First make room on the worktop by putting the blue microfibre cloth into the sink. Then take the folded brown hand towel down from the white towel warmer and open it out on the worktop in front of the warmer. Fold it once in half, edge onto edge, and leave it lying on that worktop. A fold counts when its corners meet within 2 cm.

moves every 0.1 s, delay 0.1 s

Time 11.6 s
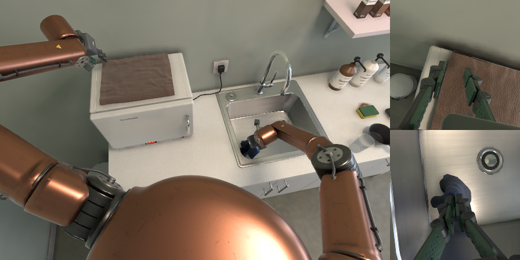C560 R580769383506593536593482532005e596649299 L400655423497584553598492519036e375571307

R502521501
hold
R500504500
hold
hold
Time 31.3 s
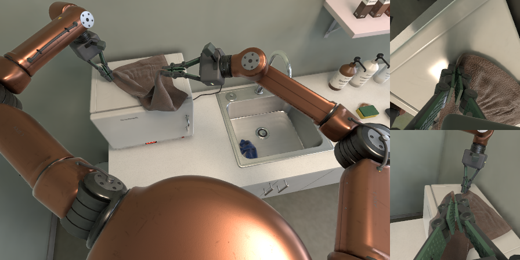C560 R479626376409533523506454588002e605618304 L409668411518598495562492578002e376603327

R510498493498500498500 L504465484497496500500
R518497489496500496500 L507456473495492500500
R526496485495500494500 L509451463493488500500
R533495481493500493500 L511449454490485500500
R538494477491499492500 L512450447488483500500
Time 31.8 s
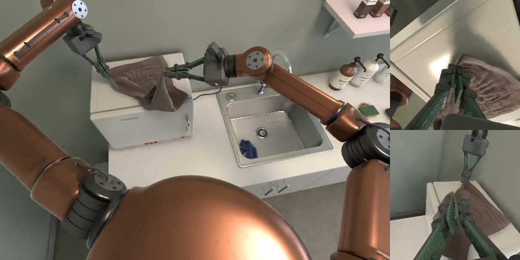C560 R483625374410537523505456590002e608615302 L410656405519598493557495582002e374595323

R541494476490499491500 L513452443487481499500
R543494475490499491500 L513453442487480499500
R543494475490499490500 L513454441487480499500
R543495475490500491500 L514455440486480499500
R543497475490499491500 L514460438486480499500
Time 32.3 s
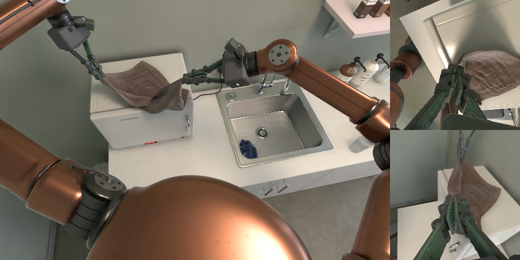C560 R498623365414549518500466594002e619605295 L415638384522596484536507593002e373577310

R544501476490500491500 L514466436486479499500
R544505477490499491500 L514475433486479499500
R544509478491499491500e519484479 L515482430486479499500e510463447
R544511478491499491500 L515487427485479499500e503477446
R543514478491499492500 L515492427486479499500e496491445
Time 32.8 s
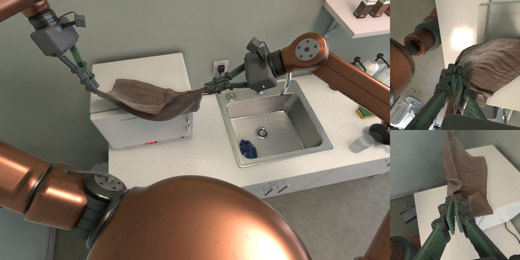C560 R515624357421560511497478598002e627598287 L420626360528593475511523597002e377559292

R541517479492500492500 L513498430486480499500e492501447
R537523481493500492500 L511507436488482498500e490508450
R530533484495500491500 L509521448490485497500e488515458
R522544487497500490500 L506535460493487495500e485522467
R514556490499501490500 L503550473496491493500e485523478
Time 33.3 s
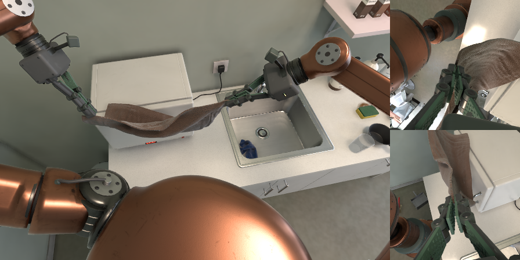C560 R530632349428570505495488599002e634595279 L425627334538587469486539591002e374559269

R508563492501501489500 L500561483498493492500e489518487
R504568493502501489500 L499569488500495492500e493512496
R503569493502501489500 L499571491501495492500
R503565493502501490500 L499567492502496493500
R502558494502501492500 L498559493502496494500
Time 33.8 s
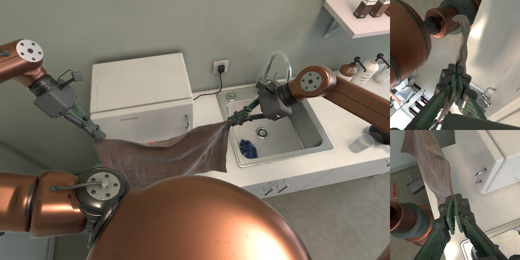C560 R534657346439579506495488599002e635600279 L426651327550581470483543588002e370564268

R501546495502501493500 L498546494502497495500
R501533496 L498533496
R501519497 L498520497
hold
R501503499500500499500
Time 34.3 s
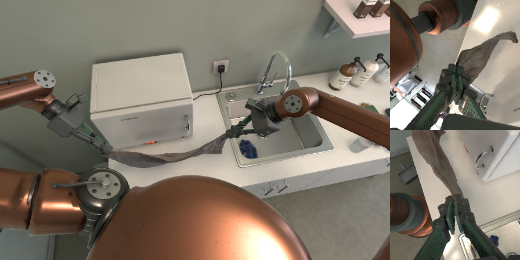C560 R534672344444583509495486599002e635603280 L425666326556579473483543589002e370565271

hold
hold
hold
hold
hold
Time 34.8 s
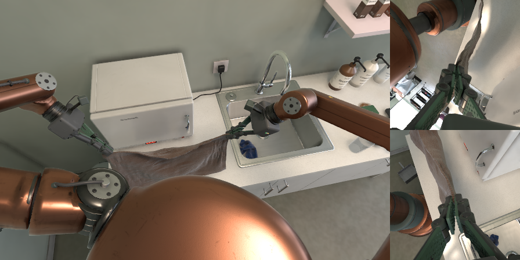C560 R534672344445583509495486599002e634603280 L425667325556579473482542589002e370565271

hold
hold
hold
hold
hold
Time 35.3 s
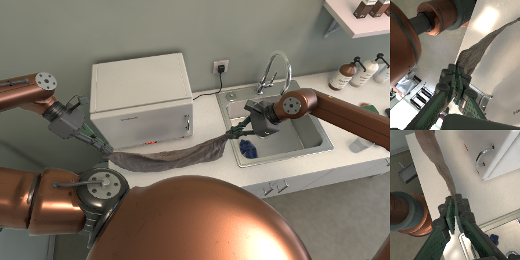C560 R534672344445583509495486599002e634603280 L425667325556579473482542589002e370565271

hold
hold
hold
hold
hold
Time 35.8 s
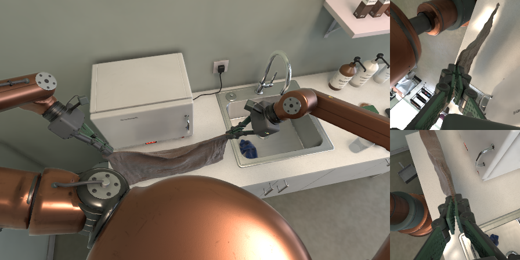C560 R534672344445583509495486599002e634603280 L425667325556579473482542589002e370565271

hold
hold
hold
hold
hold
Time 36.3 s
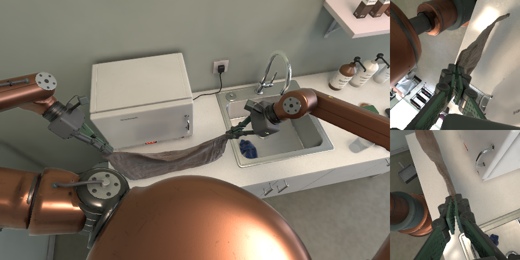C560 R534672344445583509495486599002e634603280 L425667325556579473482542589002e370565271

hold
hold
hold
hold
hold
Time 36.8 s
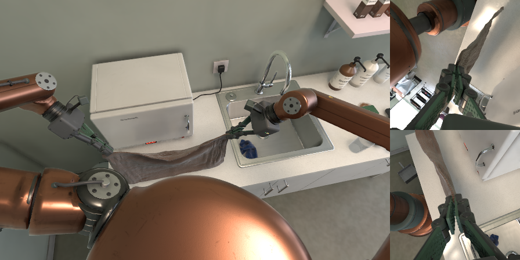C560 R534672344445583509495486599002e634603280 L425667325556579473482542589002e370565271

hold
hold
hold
hold
hold
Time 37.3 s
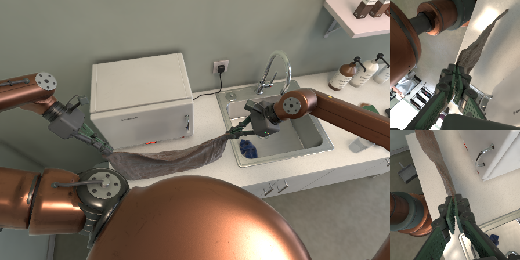C560 R534672344445583509495486599002e634603280 L425667325556579473482542589002e370565271

hold
hold
hold
hold
hold
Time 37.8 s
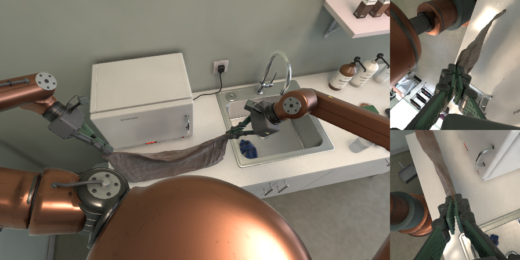C560 R534672344445583509495486599002e634603280 L425667325556579473482542589002e370565271

hold
hold
hold
hold
hold
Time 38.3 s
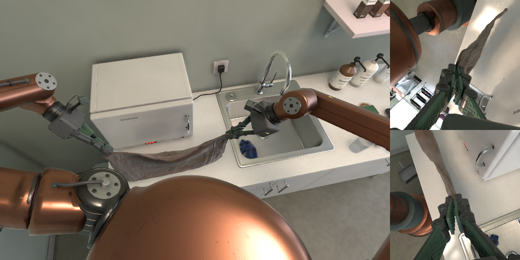C560 R534672344445583509495486599002e634603280 L425667325556579473482542589002e370565271

hold
hold
hold
hold
hold
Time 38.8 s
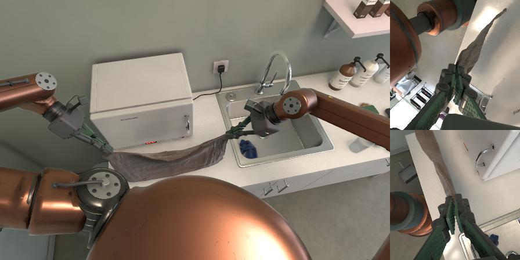C560 R534672344445583509495486599002e634603280 L425667325556579473482542589002e370565271

hold
hold
hold
hold
hold
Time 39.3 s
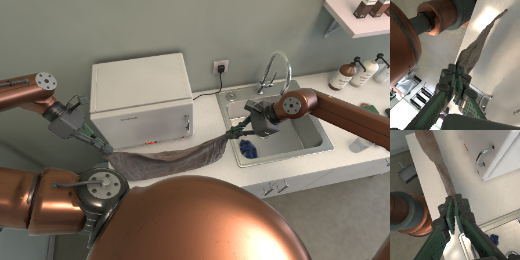C560 R534672344445583509495486599002e634603280 L425667325556579473482542589002e370565271

R503499500 L498500499
R505499501 L495499499
R508499501 L493499498
R508499501 L492499498
R507499501
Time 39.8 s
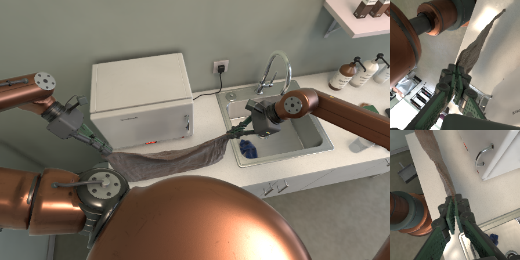C560 R535672344445583509495486599002e635603280 L423667325556579473483542589002e370565270

hold
hold
hold
hold
hold
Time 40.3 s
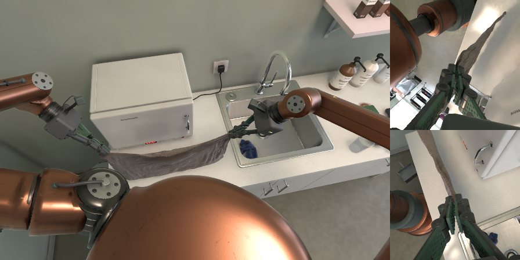C560 R537672345445583509495486599002e635603279 L422667325556579473482542589002e370565270

hold
hold
hold
hold
hold
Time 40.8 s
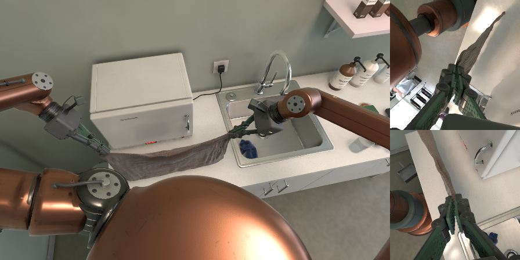C560 R537672345445583509495486599002e635603279 L422667325556579473482542589002e370565270

hold
hold
hold
hold
hold
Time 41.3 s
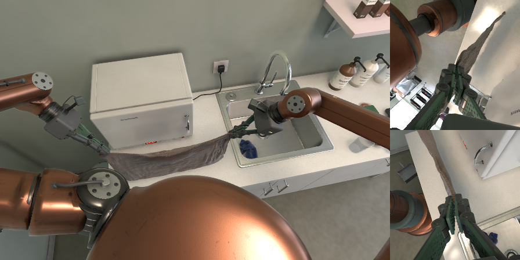C560 R537672345445583509495486599002e635603279 L422667325556579473482542589002e370565270

hold
hold
hold
hold
hold
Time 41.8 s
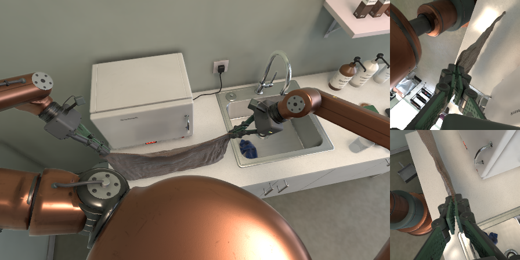C560 R537672345445583509495486599002e635603279 L422667325556579473482542589002e370565270

hold
R500499501 L499500501500499500500
R499501507 L498501507503499500500
R497503518501500500500 L496502517507499501500
R493506536503500501500 L493505534513500502500e496506502
R490510553505500501500 L489508551519500504500
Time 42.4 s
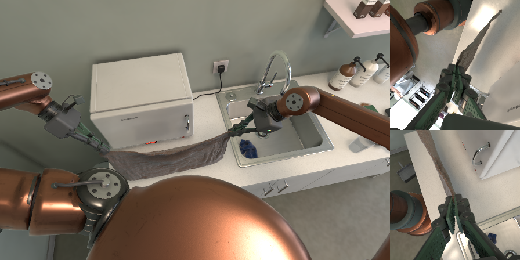C560 R536672348445583509495485599002e634603281 L422667328556580477482539590002e370565270

R487514569507500501500e467520535 L486511566526500505500e496505506
R486518576508500501500e461524537 L484515573530500506500e496507510
R489525565508501501500e467526529 L487521561529500506500
R493532542507501501500e477528519 L491528539526499505500
R500542509e496527502 L498539506519499504500
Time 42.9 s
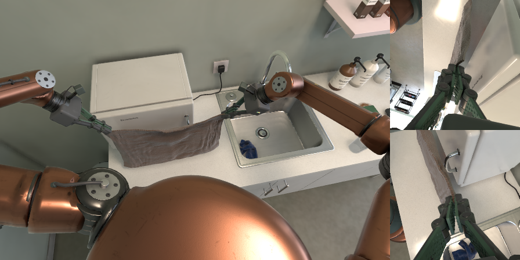C560 R532679371443581515494478597002e623612292 L417673350550586503481508598002e368568273

R506549479 L504547476513499503500
R510554458502501499500 L509554455508500502500
R511554450501500498500 L511556446505500502500
R508547455499500497500 L510551450504500501500
R506540463 L508544458503500501500e504495525
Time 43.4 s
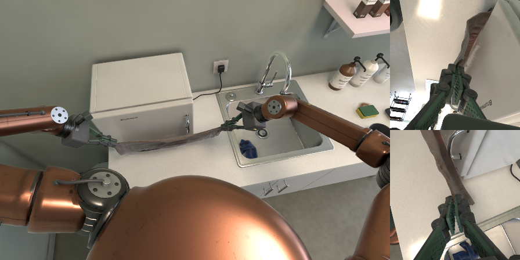C560 R533697364444581519495474597002e625620289 L418692342548586516480492598002e369567275

R505534471498500497500 L507538466503500501500e506495536
R505535471498500496500 L507539465503500501500e506501547
R506539467498501496500 L508546460504500501500e500515548
R507545462498501495500 L508552455504500501500e492532541
R507548459498501495500 L507557452503500502500e487546536
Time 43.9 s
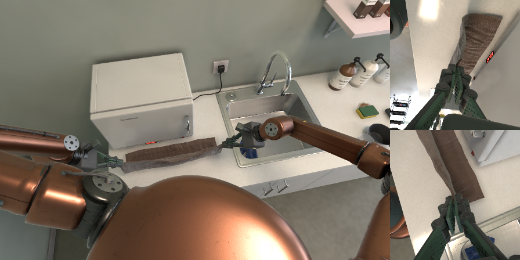C560 R536712351448584517495477597002e629624285 L422708327548586520480488597002e370567287

R507549458497501494500 L506559451e489553542
R507551457497501494500 L506560451499500501500
R508553456496501494500 L507560451495500500500
R509556456496501494500 L508560452492500499500e507569559
R508554457496500495500 L508558455491500499500e508571547
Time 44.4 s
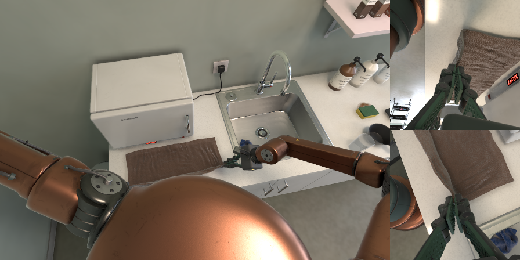C560 R538732335454588515495480598002e630628283 L425731309547586520480488597002e367587305

R507550460496500495500 L508554458491500499500e509568536
R505540466496500496500e493513503 L507544465492500499500
R504530474 L506533474494500499500
R503519484498500498500 L504521484
L502511492497500500500
